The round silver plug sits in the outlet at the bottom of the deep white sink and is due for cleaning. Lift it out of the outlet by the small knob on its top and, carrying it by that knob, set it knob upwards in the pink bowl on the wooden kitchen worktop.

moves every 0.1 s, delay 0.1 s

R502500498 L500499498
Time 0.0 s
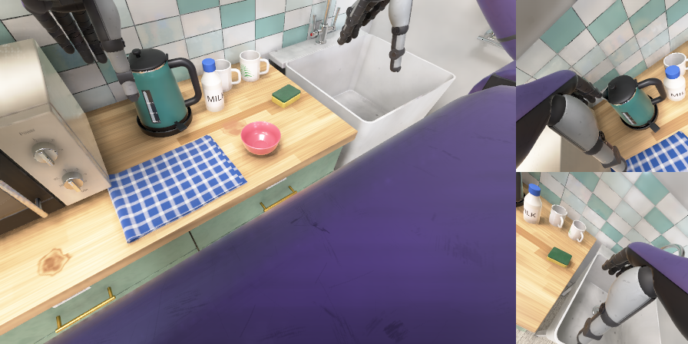C552 R585591439500600500445500583168t526481716i537682718m507683719r478684713l451681680e674589343 L419578386500600500556500417168t526519716i537318718m507317719r478316713l451319680e353528272

R500499498 L501499499
Ri502500500m501500500r500482502l500496502
Ri503500500m502500500r501428488l503461511
Ri504500500m503500500r503399448l510407492
Rm503500500r504419408l513398442
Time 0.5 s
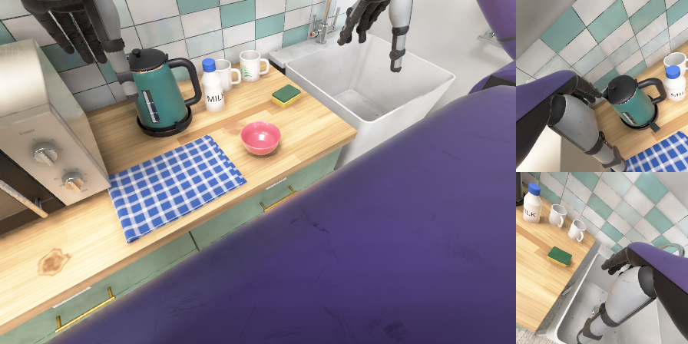C552 R585591439500600500445501583168t526482716i540682718m509683719r478604694l455627690e674589343 L419578386500600500556500417168t526519716i537318718m507317719r478316713l451319680e353528272

Rr504465429l508440421
R500499499l502487442
Rl500501480
Rr500500496l501500496
Rr500500496l501500497
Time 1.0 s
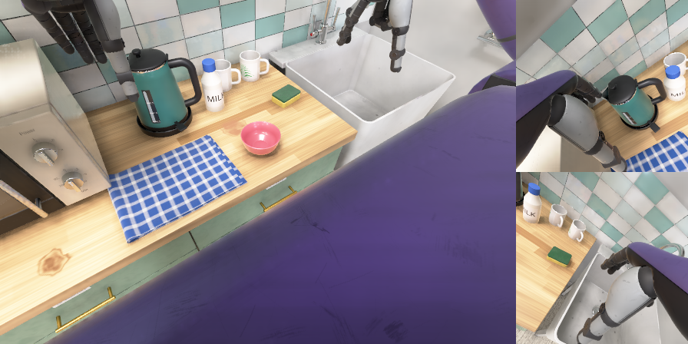C552 R585591439500600500445500583168t526481716i541682718m511683719r483569622l463567609e674589343 L419578386500600500556500417168t526519716i537318718m507317719r478316713l451319680e353528272

Rr500500496l500502496e497494508
Rr500501497l500501498e493499510
Rr500501498l500501499e493500510
Rr500501498e493499510
Rt500502501i500497501m500498500e493499511
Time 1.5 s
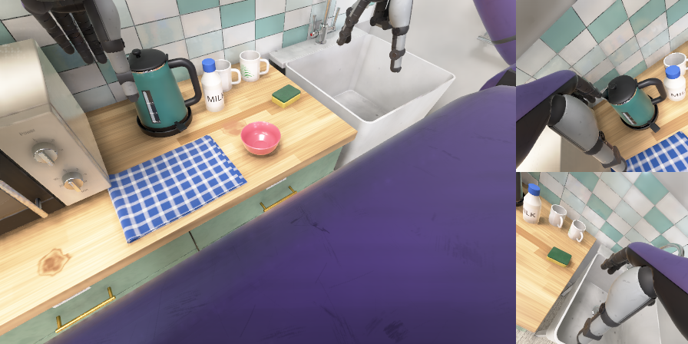C552 R585591439500600500445500583168t526481716i541682718m511683719r483570617l463568605e671594345 L419579386500600500556500417168t526519716i537318718m507317719r478316713l451319680e353528272

R499499502499501500500t500510502i500487501m500490500r500501499
R499502507496504501500t500511502i500486501m500488500
R499504514493506502500t500513500i500490499m500488500
R499506519492508503500t500510500i500490500m500488500
R499509524491511504500t500509499i500489500m500488500
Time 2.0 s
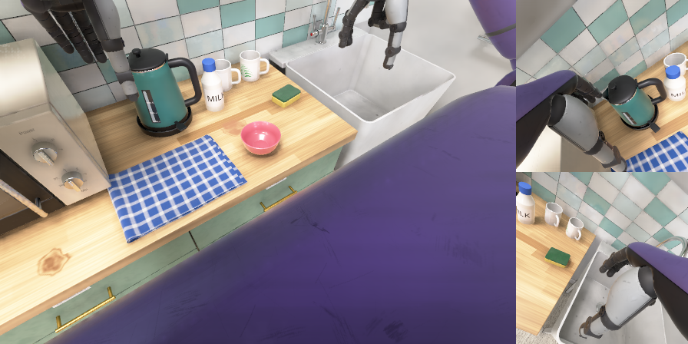C552 R584593444499599489451509587141t527498718i541664719m511666719r483570616l463568605e671586349 L419578386500600500556500417168t526519716i537318718m507317719r478316713l451319680e353528272

R500511527491513505500t500511500i500488500m500488500e499466516
R502514529491514507500t500511500i500489500m500488500e496474515
R505517529492514508500t499512500i500488500m500488500e491490514
R507522529494515510500t499511500i500488500m500488500e488506512
R508525530496515511500t500510500i500488500m500488500e485520510
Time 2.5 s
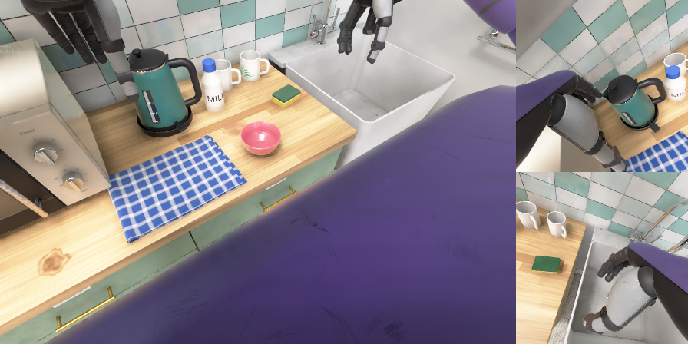C552 R584601458484593468471527592103t526516718i541643719m511646719r483570616l463568605e669573357 L419579386500600501556500417168t526519716i537318718m507317719r478316713l451319680e353528272

R510530529496515512500t500510500i500488500m500488500e483530508
R511533528497515512500t500510500i500488500m500488500
R513538526497515511500t500510500i500488500m500488500
R514542525497515510500t500510500i500488500m500488500
R514544524496516508500t500510500i500488500m500488500
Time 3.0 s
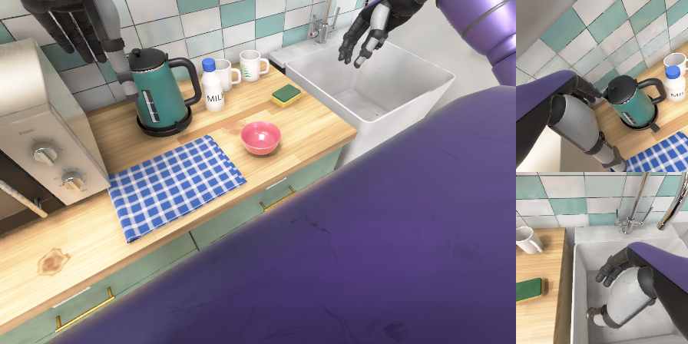C552 R588618474456583465488533594066t526532718i541623720m511626719r483570616l463568605e663587357 L419578386500600500556500417168t526519716i537318718m507317719r478316713l451319680e353528272

R513545523495517506500t500510500i500489500m500488500
R511544521495517503500t500511500i500494500m500495500
R509543520494517501500t500511500i500496500m500495500
R508540519493518499500t500500499m500499500
R506537518493517496500t501507498i500495498m500493498r500500497l501500497
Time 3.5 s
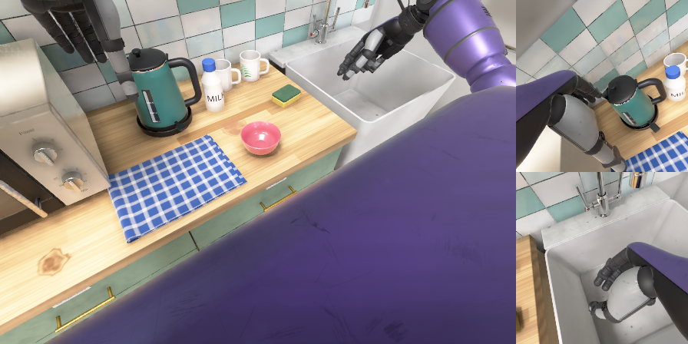C552 R592641486440573468511548587040t526546718i541612720m511614719r483570616l463568605e656595360 L419578386500600500556500417168t526519716i537318718m507317719r478316713l451319680e353528272

R504533516493517494500t500504500i501500500m500498500r500500499l501500500
R502530515493516493500t500503501
R502529514493516492500t499502501i500502501r500500501l500500501
R502528514492515491500t500506499i499497499m500498499r500500499l500500499
R501527514493515490500t500502500i499500500m500501500r500500501l500499500
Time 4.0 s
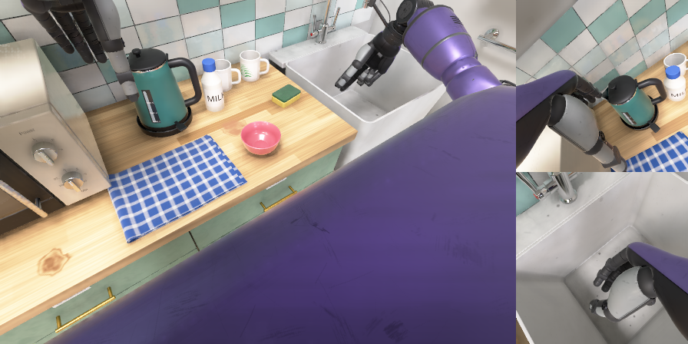C552 R594658495438573472539560570033t526552717i541611719m511611719r483570615l463569604e644596369 L419578386500600500556500417168t526519716i537318718m507317719r478316713l451319680e353528272

R501526513493514488500i500501500r500500501l501500500
R502526512494514487500
R503525511496513486500
R504525510497512485500
R505525508499512484500
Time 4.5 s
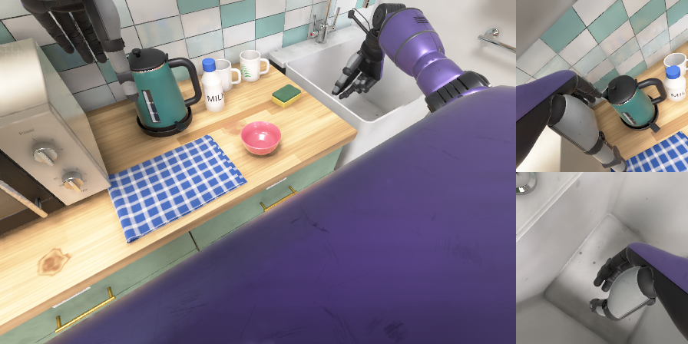C552 R596672503447581475565558549034t526552718i541612719m511612719r483570616l463568604e628594380 L419578386500600500556500417168t526519716i537318718m507317719r478316713l451319680e353528272

R506524507501511482500
R508525506503509481500
R510524504505507481500
R511523502507505482500
R513522501508504482500
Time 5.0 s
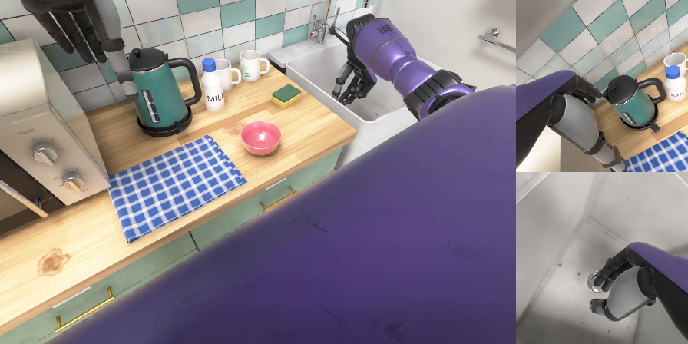C552 R603686507473595485587531539034t526552718i541612719m511612719r483570616l463568604e620598381 L419578386500600500556500417168t526519716i537318718m507317719r478316713l451319680e353528272

R513522500508503483500
R510519499507502486500e482510501
R509516498506502488500e482507501
R508510499505501491500
R506507499503501494500
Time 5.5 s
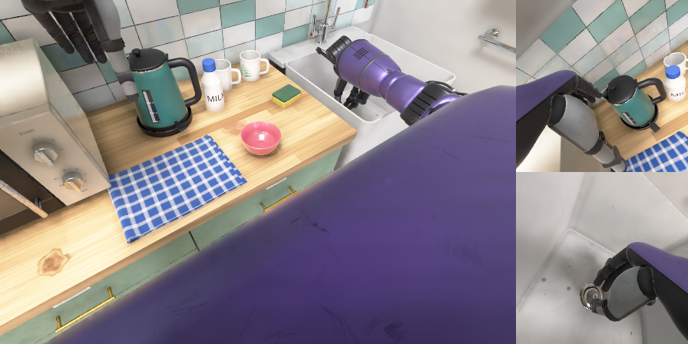C552 R610696509497600498593503537034t526552718i541612719m511612719r483570616l463568604e619603379 L419578386500600500556500417168t526519716i537318718m507317719r478316713l451319680e353528272

R503504498502501497500
R501502498
hold
hold
hold
